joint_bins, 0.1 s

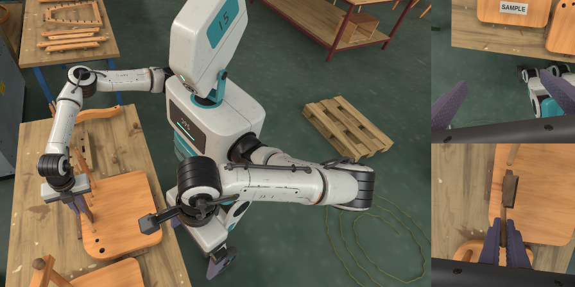R joints 102 17 -112 76 -74 76 -19, 528 -88 227, -1 -1 -100, -96 28 0, 10. L joints -8 131 34 100 135 -101 30, 355 336 518, 0 0 -100, 0 -100 0, 128. Torso joints 394. Base. Camera 498 508 1111, -47 -48 -74, -78 62 9

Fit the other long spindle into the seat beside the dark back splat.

128 128 128 128 128 128 128 59 128 128 128 128 128 128 128 255 128 128 128 128
